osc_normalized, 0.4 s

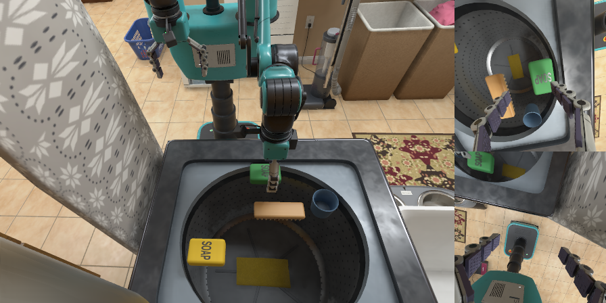R 452 -45 229, 1 0 -100, 0 -100 0, 116. L 683 201 80, -1 0 -100, -100 0 1, 86. Camera 1040 142 629, -61 -9 -79, -5 100 -7

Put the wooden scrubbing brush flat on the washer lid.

[-0.057, -0.018, -0.002, 0.000, 0.000, 0.000, -1.00, 0.355, 0.086, -0.025, 0.000, 0.000, 0.000, -0.48]
